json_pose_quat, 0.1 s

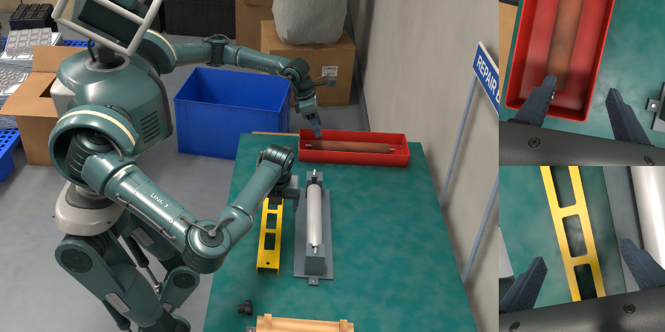R 432 -27 903, 0 33 -94, 100 -1 0, 85. L 546 343 921, 37 2 -93, 1 -100 -2, 58. Base. Camera 450 -1125 1827, -7 81 -59, 100 8 0
{"right": {"position": [0.432, -0.027, 0.903], "rotation": [0.117, -0.701, -0.694, -0.118], "gripper": 0.085}, "left": {"position": [0.546, 0.343, 0.921], "rotation": [0.008, -0.982, -0.001, -0.188], "gripper": 0.058}, "base": [0.000, 0.000, 0.000]}

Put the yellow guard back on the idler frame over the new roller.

{"right": {"position": [0.422, -0.027, 0.893], "rotation": [0.118, -0.701, -0.694, -0.117]}, "left": {"position": [0.510, 0.322, 0.922], "rotation": [0.006, -0.984, -0.001, -0.176]}}
